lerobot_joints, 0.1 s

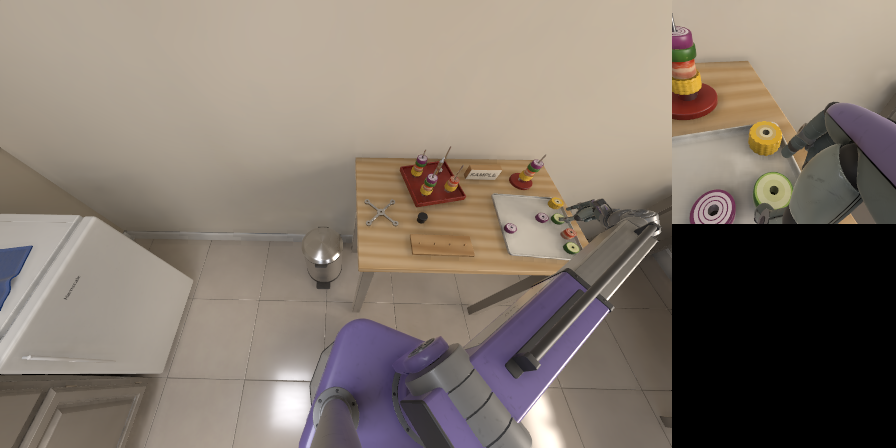R joints 38 81 302 37 -52 -20, 807 -426 53, 19 40 -90, 91 -42 0, 30, tips 15 14 122, 15 81 123, 7 36 86, -9 31 79, -18 32 70. Torso joints 706. Base. Camera 20 194 811, 49 19 -85, 36 -93 0
{"j1.pos": 37.6, "j2.pos": 81.2, "j3.pos": 302.0, "j4.pos": 37.3, "j5.pos": -52.1, "j6.pos": -19.6, "grip.pos": 32, "thumb_x.pos": 15.2, "thumb_y.pos": 14.1, "thumb_z.pos": 121.6, "index_x.pos": 15.3, "index_y.pos": 81.5, "index_z.pos": 122.8, "middle_x.pos": 6.5, "middle_y.pos": 35.9, "middle_z.pos": 86.5, "ring_x.pos": -9.1, "ring_y.pos": 31.3, "ring_z.pos": 78.8, "little_x.pos": -18.2, "little_y.pos": 32.4, "little_z.pos": 70.0, "t1.pos": 705.7, "forward.pos": 0.0, "left.pos": 0.0, "turn_left.pos": 0.0}

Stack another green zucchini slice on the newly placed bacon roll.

{"j1.pos": 37.7, "j2.pos": 80.6, "j3.pos": 304.0, "j4.pos": 37.6, "j5.pos": -51.7, "j6.pos": -20.2, "grip.pos": 32, "thumb_x.pos": 15.3, "thumb_y.pos": 13.8, "thumb_z.pos": 121.6, "index_x.pos": 15.1, "index_y.pos": 81.8, "index_z.pos": 122.8, "middle_x.pos": 6.5, "middle_y.pos": 36.0, "middle_z.pos": 86.7, "ring_x.pos": -9.2, "ring_y.pos": 31.2, "ring_z.pos": 78.4, "little_x.pos": -18.0, "little_y.pos": 32.4, "little_z.pos": 70.7, "t1.pos": 705.6, "forward.pos": 0.0, "left.pos": 0.0, "turn_left.pos": 0.0}
